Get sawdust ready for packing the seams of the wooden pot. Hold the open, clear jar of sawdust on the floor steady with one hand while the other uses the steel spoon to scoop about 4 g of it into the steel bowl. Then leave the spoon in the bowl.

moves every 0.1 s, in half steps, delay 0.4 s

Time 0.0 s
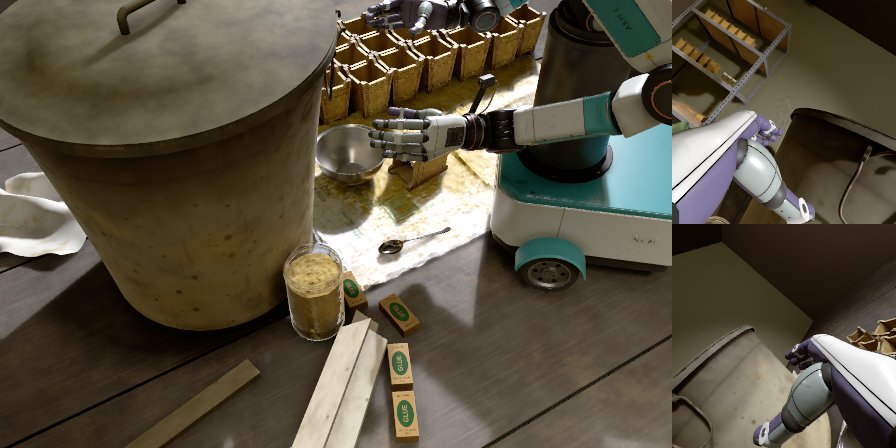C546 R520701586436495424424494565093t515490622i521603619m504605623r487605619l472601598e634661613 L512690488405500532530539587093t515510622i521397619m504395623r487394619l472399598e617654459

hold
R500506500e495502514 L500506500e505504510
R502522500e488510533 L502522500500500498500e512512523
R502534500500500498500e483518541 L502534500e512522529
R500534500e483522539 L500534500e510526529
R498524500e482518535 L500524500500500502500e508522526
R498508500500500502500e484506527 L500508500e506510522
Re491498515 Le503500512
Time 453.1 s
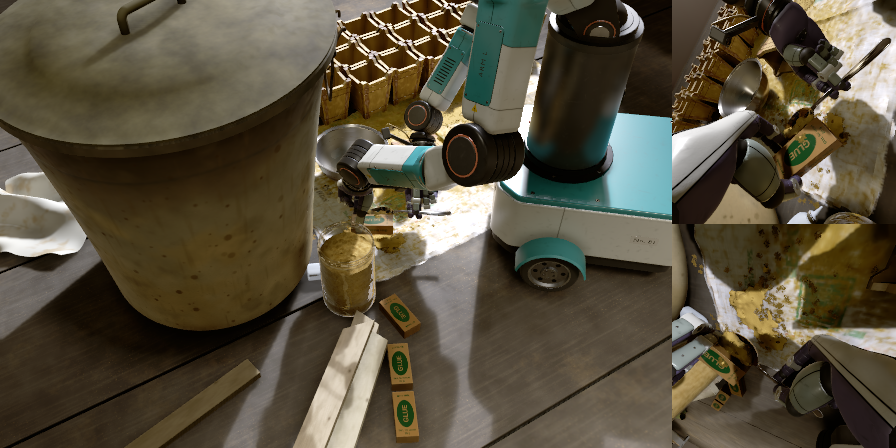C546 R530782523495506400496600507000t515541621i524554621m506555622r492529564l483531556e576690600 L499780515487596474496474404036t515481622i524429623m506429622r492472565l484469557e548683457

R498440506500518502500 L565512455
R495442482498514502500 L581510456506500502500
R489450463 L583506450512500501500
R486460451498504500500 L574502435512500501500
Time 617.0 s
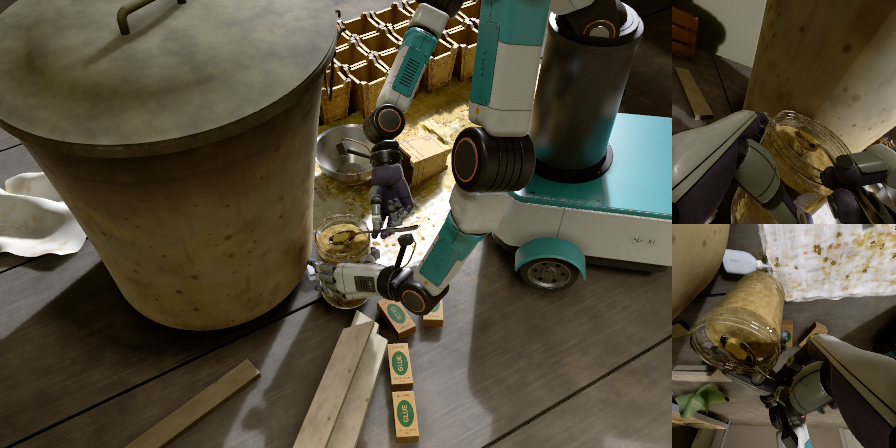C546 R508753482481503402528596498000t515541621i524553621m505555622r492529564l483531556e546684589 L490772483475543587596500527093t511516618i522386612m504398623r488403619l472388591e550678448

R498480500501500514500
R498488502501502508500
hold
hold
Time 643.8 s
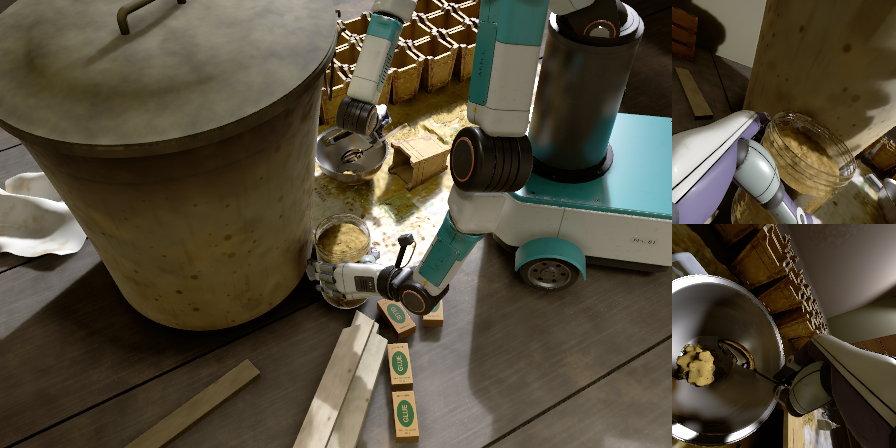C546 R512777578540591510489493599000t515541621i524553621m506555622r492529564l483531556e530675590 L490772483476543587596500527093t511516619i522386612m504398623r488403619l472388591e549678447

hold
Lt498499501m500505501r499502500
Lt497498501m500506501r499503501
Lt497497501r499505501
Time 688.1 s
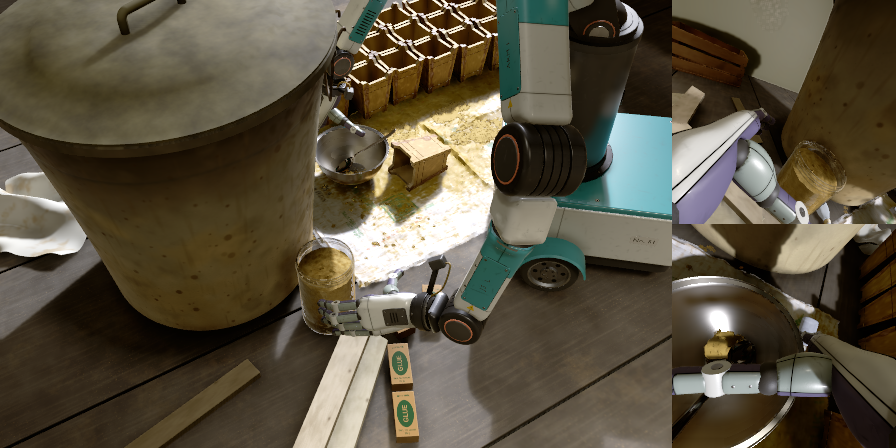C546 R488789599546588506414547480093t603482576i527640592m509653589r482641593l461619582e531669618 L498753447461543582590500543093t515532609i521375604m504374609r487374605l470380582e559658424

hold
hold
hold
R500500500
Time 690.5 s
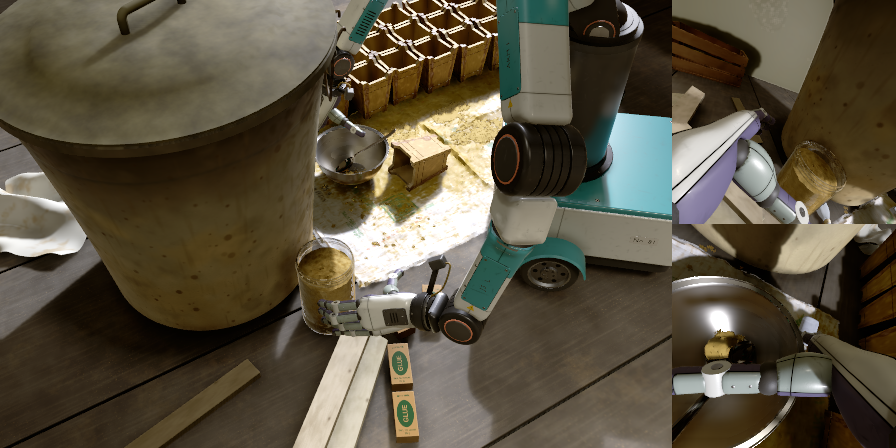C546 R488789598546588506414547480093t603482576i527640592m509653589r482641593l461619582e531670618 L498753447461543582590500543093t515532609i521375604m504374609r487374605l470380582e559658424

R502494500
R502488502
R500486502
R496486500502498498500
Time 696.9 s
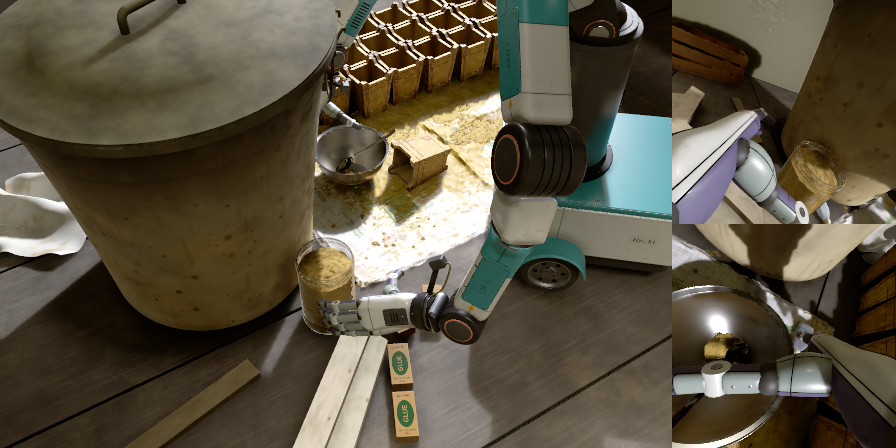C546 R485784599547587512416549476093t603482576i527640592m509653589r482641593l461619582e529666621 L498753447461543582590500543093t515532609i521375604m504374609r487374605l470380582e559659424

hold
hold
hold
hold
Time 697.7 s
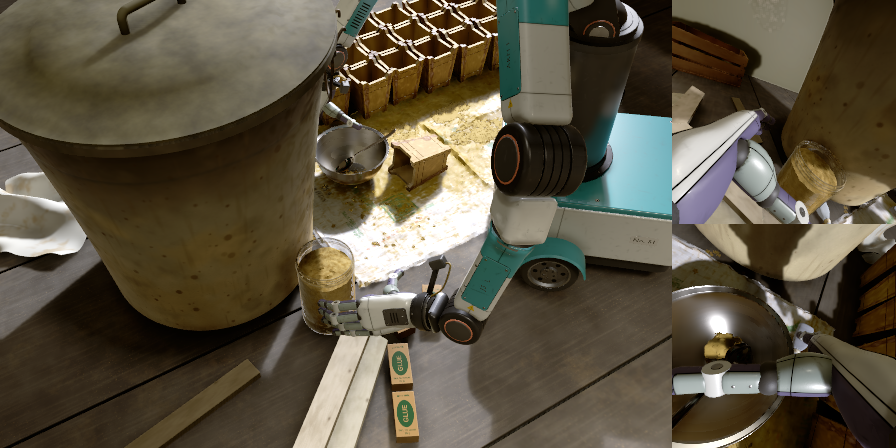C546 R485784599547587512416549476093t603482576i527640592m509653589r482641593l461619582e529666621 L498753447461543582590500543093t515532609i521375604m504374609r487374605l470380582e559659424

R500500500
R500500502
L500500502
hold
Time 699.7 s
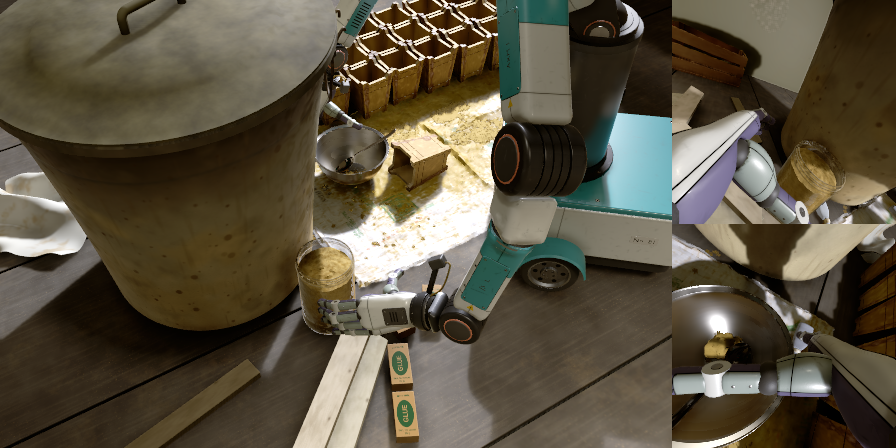C546 R485784599547587512416549476093t603482576i527640592m509653589r482641593l461619582e529666621 L498753448461543582590500543093t515532609i521375604m504374609r487374605l470380582e559658424

R492502497504490504500
R496500500502494502500t500499499
hold
hold
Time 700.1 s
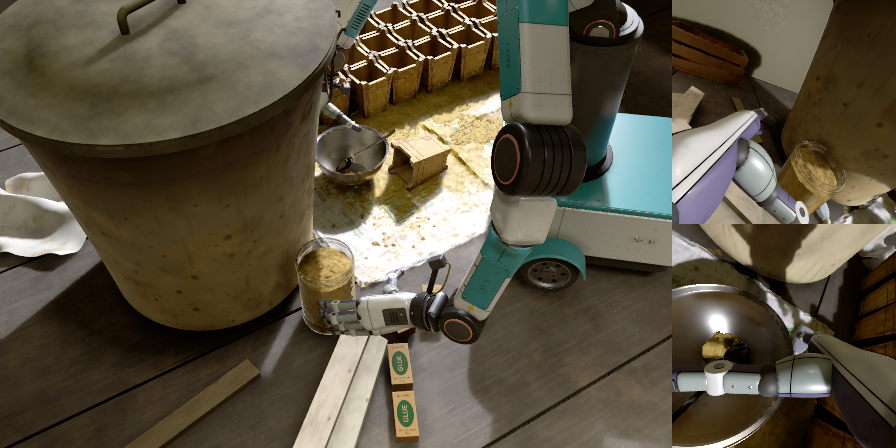C546 R484784598545588516416547473093t603485578i527640592m509653589r482641593l461619582e528666620 L498753447461543582590500543093t515532609i521375604m504374609r487374605l470380582e559659424

R500498500
hold
hold
R500500500
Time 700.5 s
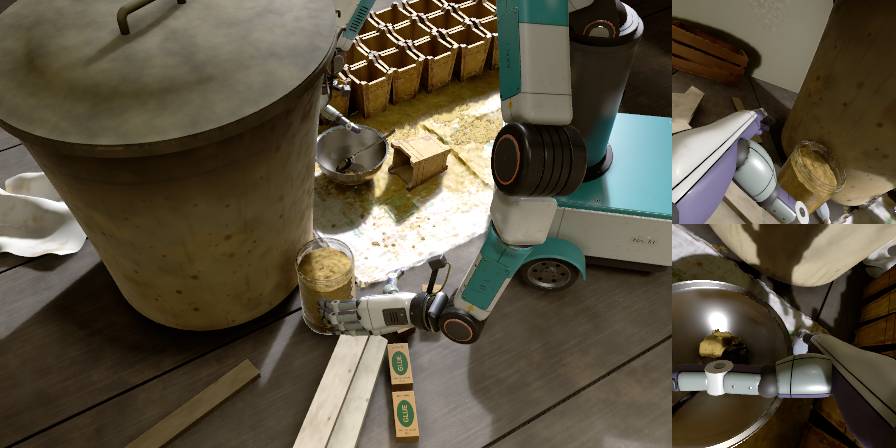C546 R483785598543588520417547470093t603485577i527640592m509653589r482641593l461619582e527666618 L498753447461543582590500543093t515532609i521375604m504374609r487374605l470380582e559659424

hold
hold
hold
hold
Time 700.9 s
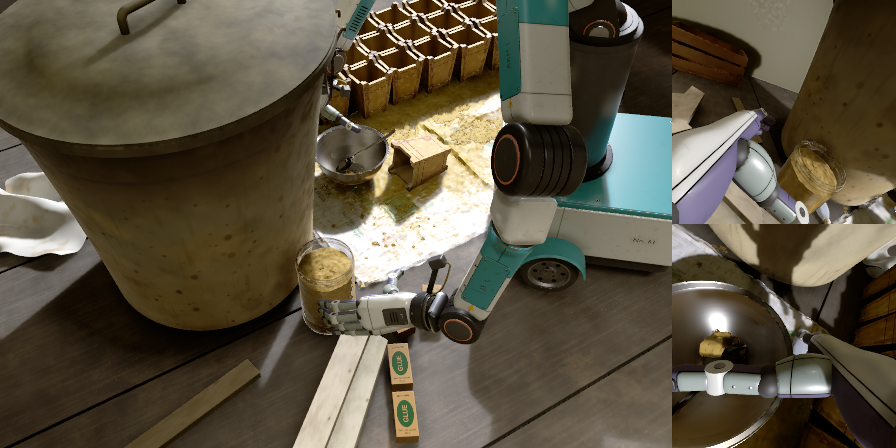C546 R483785598543588520417547470093t603484577i527640592m509653589r482641593l461619582e527666618 L498753448461543582590500543093t515532609i521375604m504374609r487374605l470380582e559659424

hold
R500498500
L500500498
L500498500
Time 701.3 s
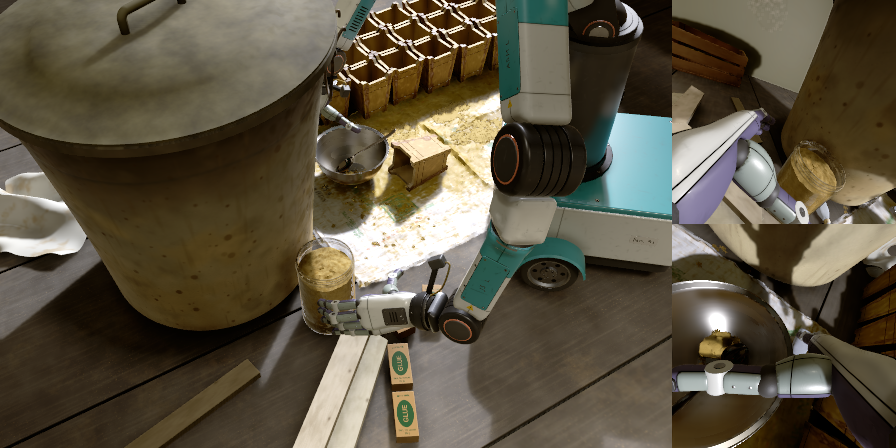C546 R483785598543588520417547470093t603484577i527640592m509653589r482641593l461619582e527666618 L498753448461543582590500543093t515532609i521375604m504374609r487374605l470380582e559659424

L500498502
hold
Rt499503504i499498502m498498503r500499501l501499501 L500500500
Rt500507505i498494507m495497507r501495506l501497503
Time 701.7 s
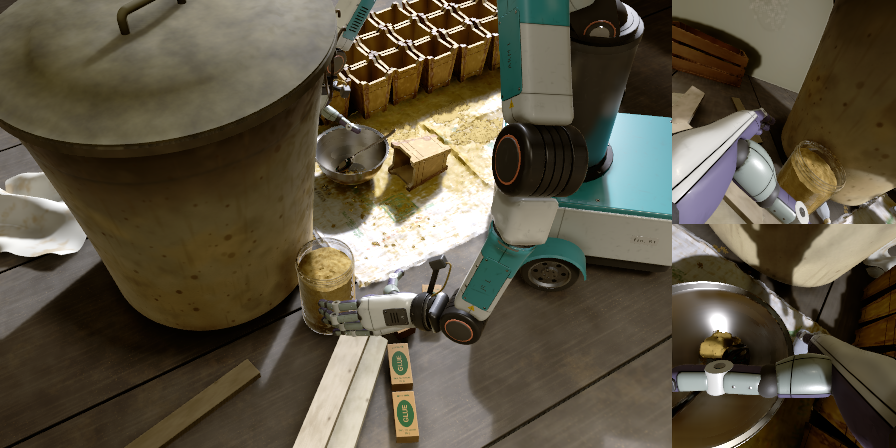C546 R483785598543588520417547470093t603484577i527640592m509653589r482641593l461619582e527666618 L498753447461543582590500543093t515532609i521375604m504374609r487374605l470380582e559659424

Rm496496507r501495506
Rt501505502m498495508 L502498498
Rt500503501i500499501m499491510
Rm500491510
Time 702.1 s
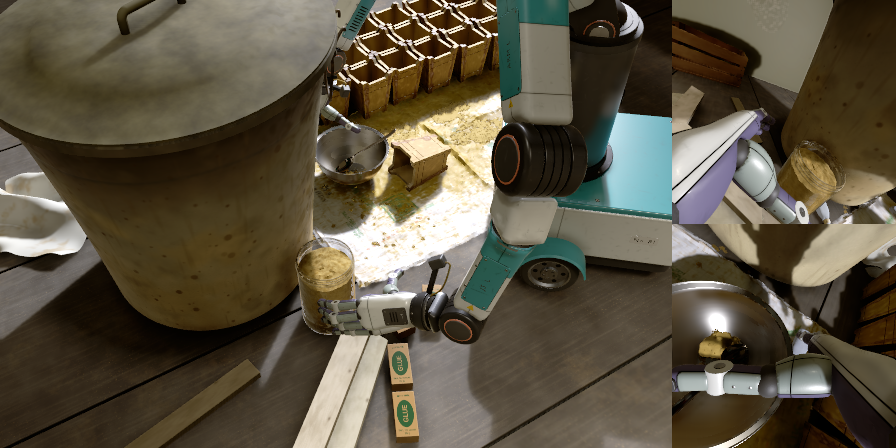C546 R483785598543588519417547470093t603485578i527640593m508653590r482641594l461619583e527666618 L498753447461543582590500543093t515532609i521375604m504374609r487374605l470380582e559658424

R500500500 L500500500
R498498498
hold
Rt500499500
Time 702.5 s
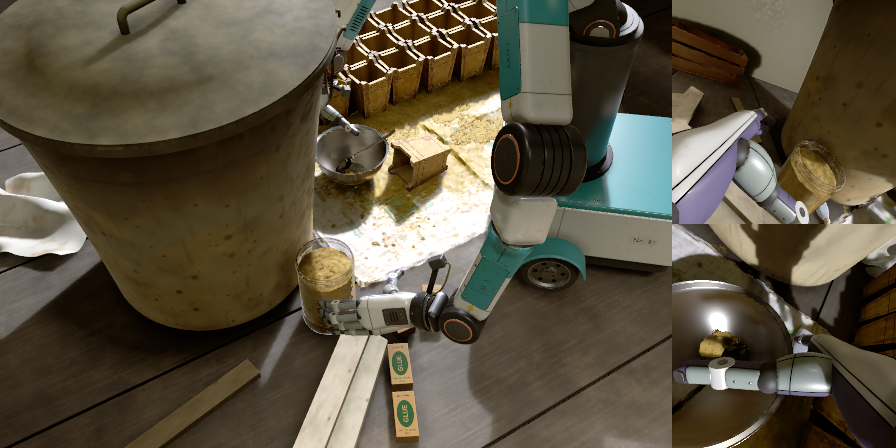C546 R483785598543588519417547470093t603492582i525634599m504646601r483636599l462617585e527666618 L498753448461543582590500543093t515532609i521375604m504374609r487374605l470380582e559658424

hold
hold
R502500502t500501500
Rt500501500
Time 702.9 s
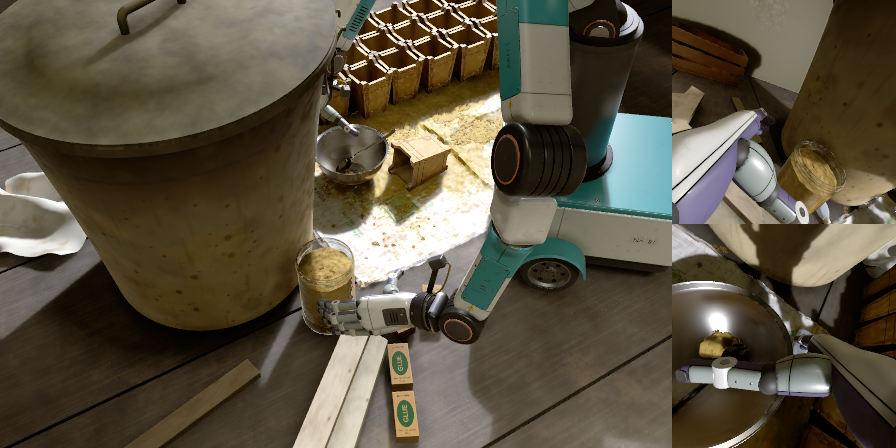C546 R483785598543588520417547470093t603493582i525634599m504640607r483636599l462617585e527666618 L498753447461543582590500543093t515532609i521375604m504374609r487374605l470380582e559659424

R496500500
R490500497
R488502495t500499500
R490502495
R492504497
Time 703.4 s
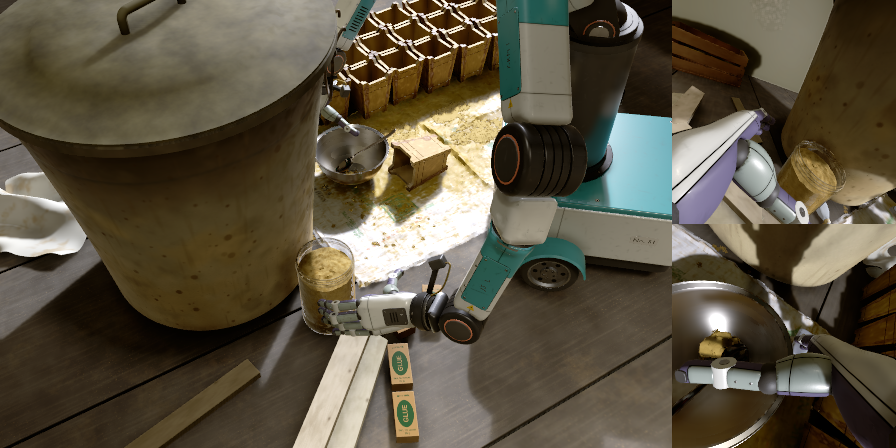C546 R483785598543588520417547470093t603492582i525634599m504640607r483636599l462617585e527666618 L498753447461543582590500543093t515532609i521375604m504374609r487374605l470380582e559659424

R496506500t500501500
R500508498t500501500
R500508500
hold
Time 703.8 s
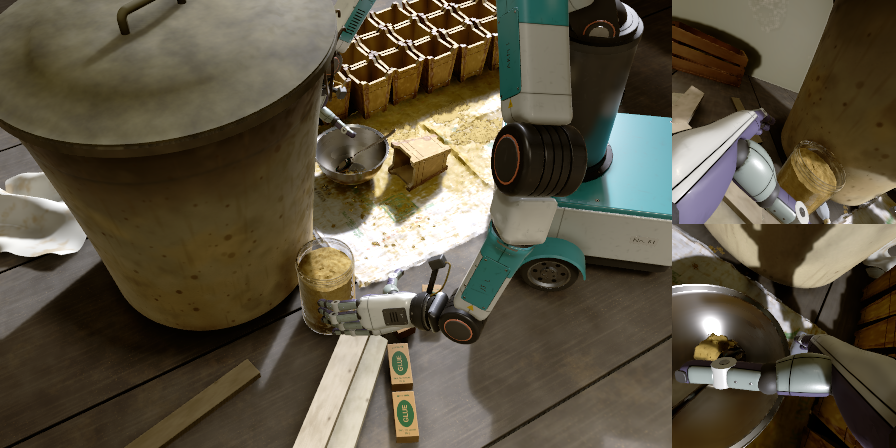C546 R480785597543588519417547470093t603492582i525634599m504640607r483636599l462617585e526667615 L498753448461543582590500543093t515532609i521375604m504374609r487374605l470380582e559659424

Rt500499500m499499500
Rm499500499
R502500500m499501498 L500500500
R502500502t500501500m499499500
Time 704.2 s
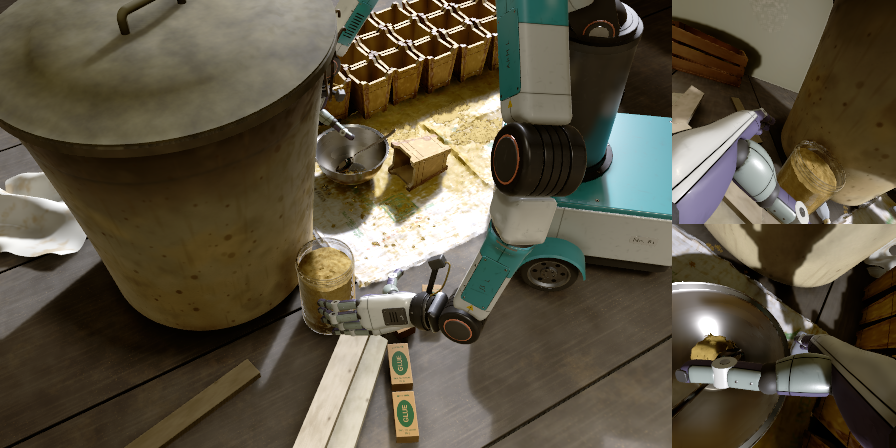C546 R480787597543588519417547470093t603493582i525634599m505640607r483636599l462617585e526669611 L498753448461543582590500543093t515532609i521375604m504374609r487374605l470380582e559659424

Rt500501500m500499501 L498498502
Rm500498503
Rm501496505
Rt500499500m501495505
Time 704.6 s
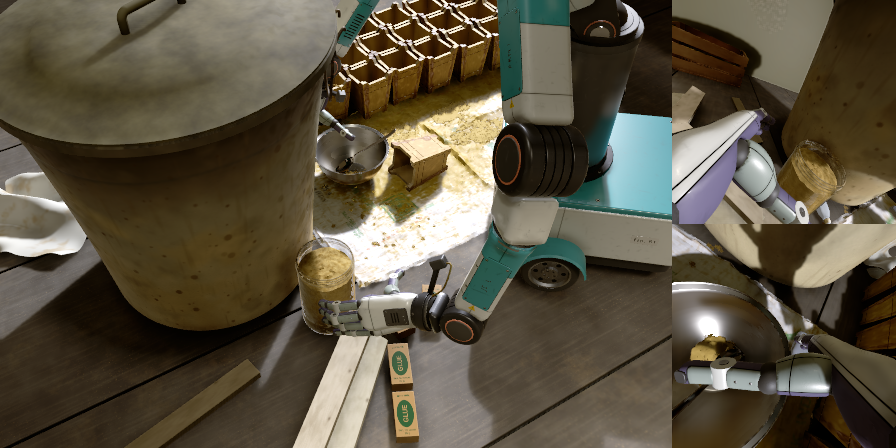C546 R480787597542588519417547470093t603492582i525634599m504640606r483636599l462617585e526669611 L499753447461543582590500543093t515532609i521375604m504374609r487374605l470380582e559659424

R502500498m501496504 L502500498
R502500498502498498500m501497502
Rt500501500m501499500
Rt500501500m500504495
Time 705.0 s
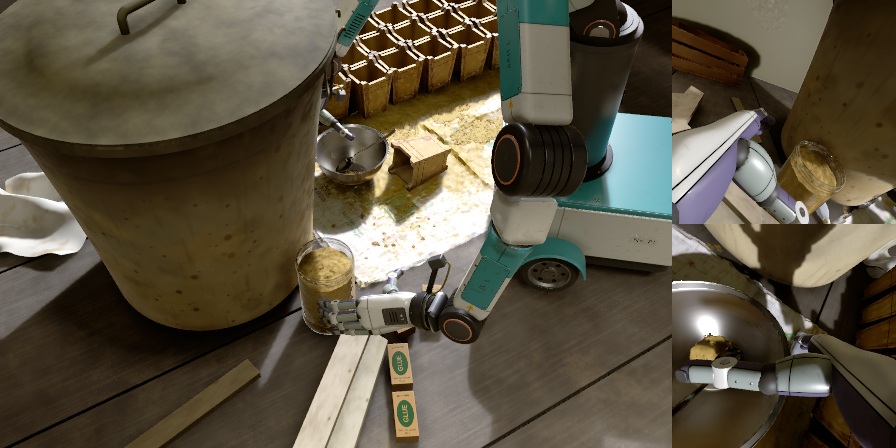C546 R480787597542589519417546470093t603493582i525634599m504640607r483636599l462617585e526669611 L498753448461542582590500543093t515532609i521375604m504374609r487374605l470380582e559659424

R504500500m499505494
Rt500499500m498505494
R502498500t500499500m498503497
R506498504500500498500m498500501
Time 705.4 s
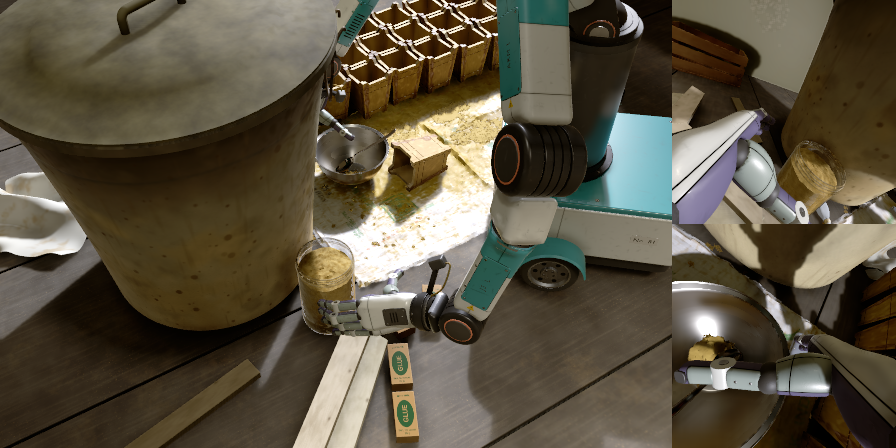C546 R479787597542589520417546470093t603492582i525634599m505637609r483636599l462617585e526669611 L498753447461543582590500543093t515532609i521375604m504374609r487374605l470380582e559659424

R511498507500500496500t500501500m500495506
R513498507t500501500m501495506
R513498509500500496500m502495506
R515498511m503492507
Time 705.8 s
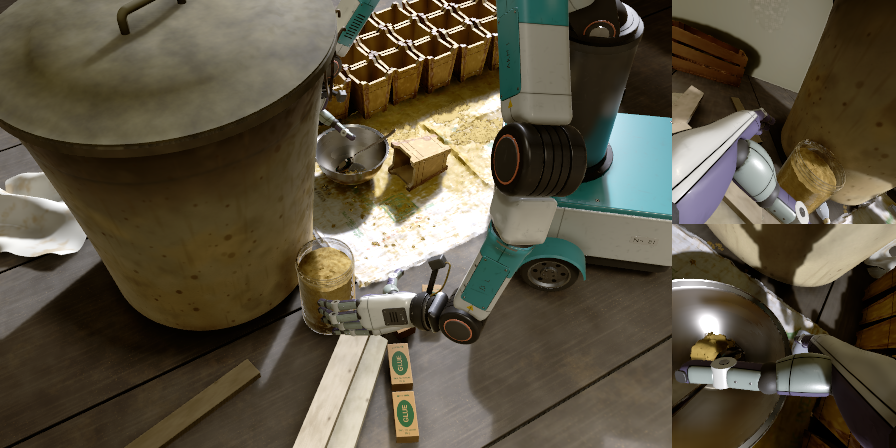C546 R480787597542588520417547470093t603492582i525634599m504643603r483636599l462617585e527669611 L498753448461543582590500543093t515532609i521375604m504374609r487374605l470380582e559659424

R515498509500500496500t500499500m503491507
R515498511500500494500m502500499
R515496509m499502497
R513496507500500496500t500501500m498504496
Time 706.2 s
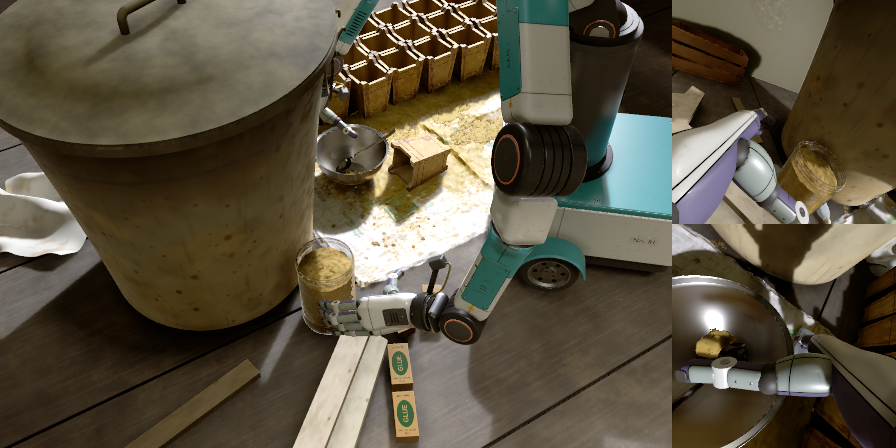C546 R482787599544588520418548469093t603493582i525634599m504641606r483636599l462617585e527668614 L498753447461543582590500543093t515532609i521375604m504374609r487374605l470380582e559659424

R509498507t500501500m498502498
hold
hold
R502498498t500499500
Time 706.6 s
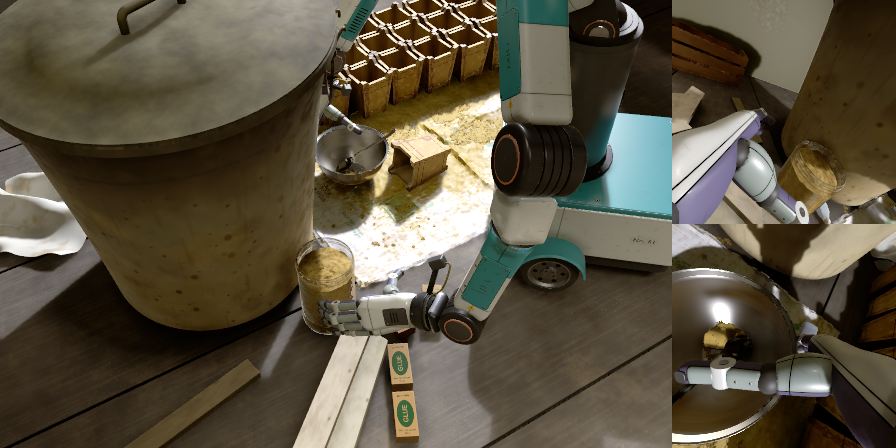C546 R485786601546586519419550469093t603492582i525634599m506637609r483636599l462617585e528667617 L498753447461543582590500543093t515532609i521375604m504374609r487374605l470380582e559659424

Rm500501500
hold
Rt500501500
R500498500t500501500 L500498500
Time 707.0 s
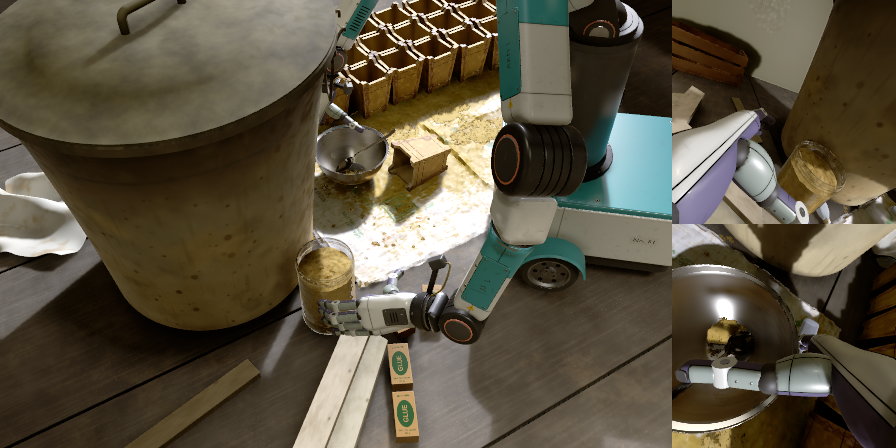C546 R486786602547586520420551469093t603493582i525634599m504639607r483636599l462617585e528667618 L498753447461543582590500543093t515532609i521375604m504374609r487374605l470380582e559659424

R500498498
R500498500
Rt500499500
hold
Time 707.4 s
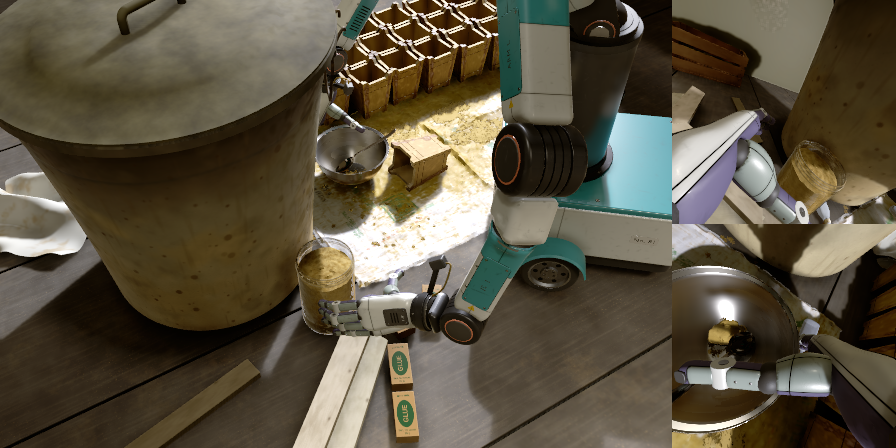C546 R487786601547586520420551469093t603492582i525634599m504640607r483636599l462617585e528667619 L499753447461543582590500544093t515532609i521375604m504374609r487374605l470380582e559659424

L502500500
Rt500501500
Rt500501500
R500500498 L502498498
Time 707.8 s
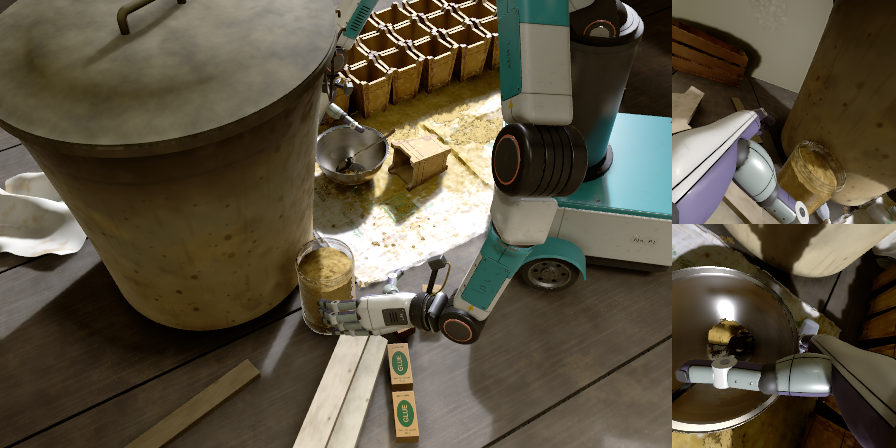C546 R487786601547586520420551469093t603493582i525634599m504640607r483636599l462617585e528667619 L498753447461543582590500543093t515532609i521375604m504374609r487374605l470380582e559659424

hold
Rt500499500
hold
R500498500 L500500500
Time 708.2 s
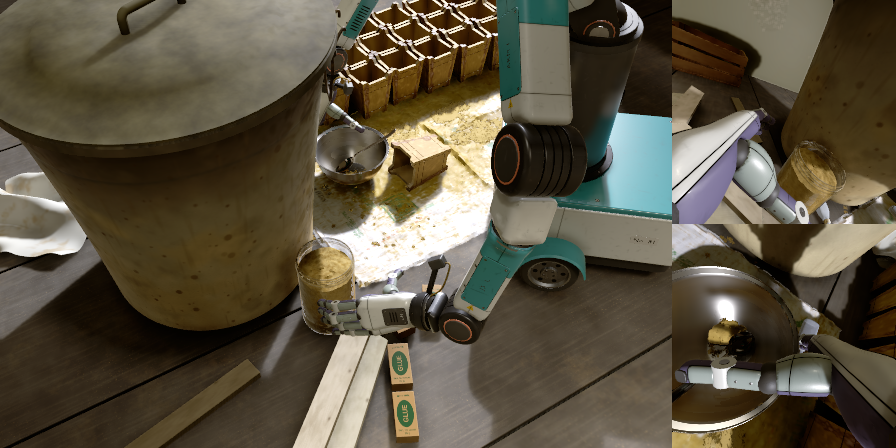C546 R487786601547586519420551469093t603493582i525634599m504640607r483636599l462617585e528667619 L498753447461543582590500543093t515532609i521375604m504374609r487374605l470380582e559659424

Rt500501500
Rt500501500
hold
Rt500499500
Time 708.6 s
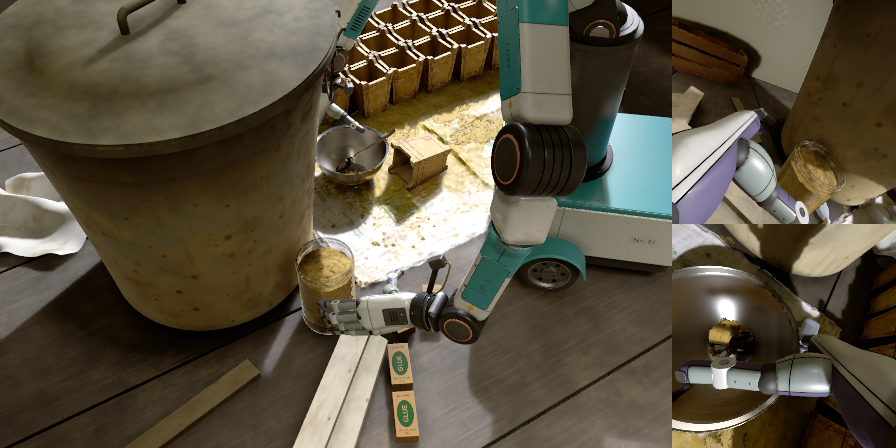C546 R487786601548586519420551469093t603492582i525634599m504640607r483636599l462617585e529667619 L498753447461543582590500543093t515532609i521375604m504374609r487374605l470380582e559658424

R500500500
hold
Rt500501500
hold
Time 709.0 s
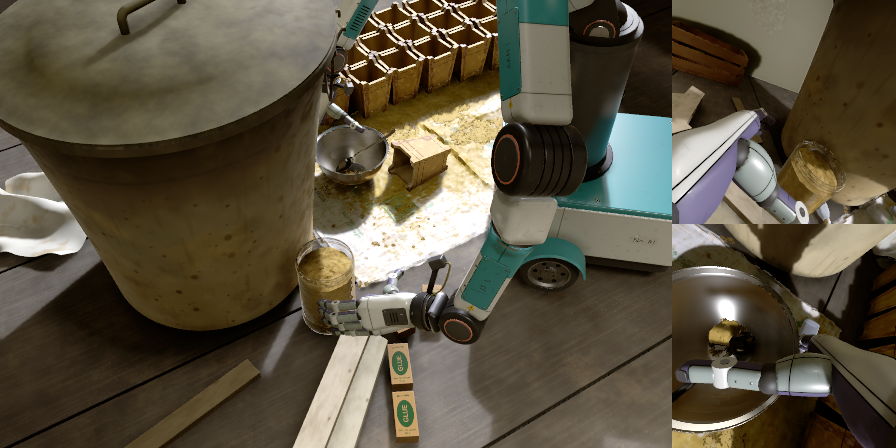C546 R487786601547586520420551469093t603493582i525634599m504640607r483636599l462617585e528667619 L498753447461543582590500543093t515532609i521375604m504374609r487374605l470380582e559659424

hold
Rt500499500
Rt500499500
hold
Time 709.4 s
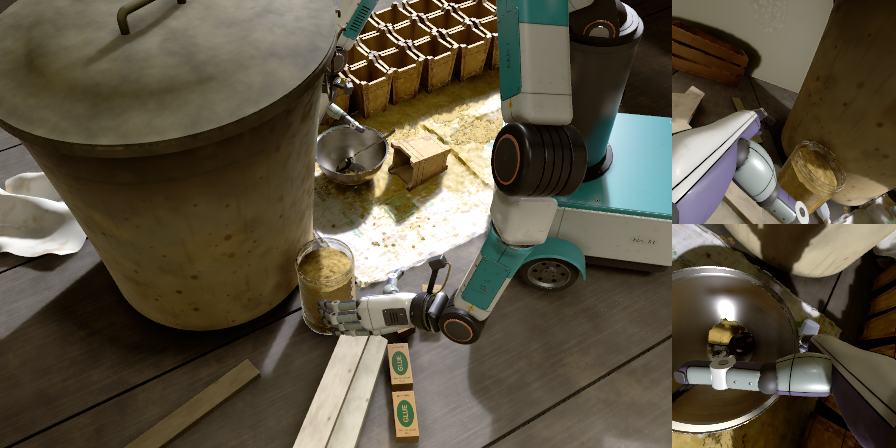C546 R487786601547586519420551469093t603492582i525634599m504640607r483636599l462617585e528667619 L498753447461543582590500543093t515532609i521375604m504374609r487374605l470380582e559659424

Rt500501500
hold
hold
Rt500499500
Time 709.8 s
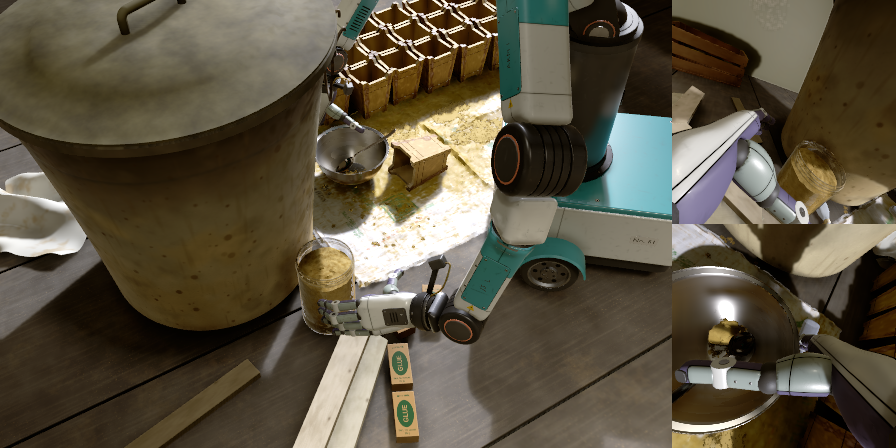C546 R487786601547586520420551469093t603492582i525634599m504640607r483636599l462617585e528667619 L498753447461543582590500543093t515532609i521375604m504374609r487374605l470380582e559659424

Rt500499500
hold
hold
Rt500501500
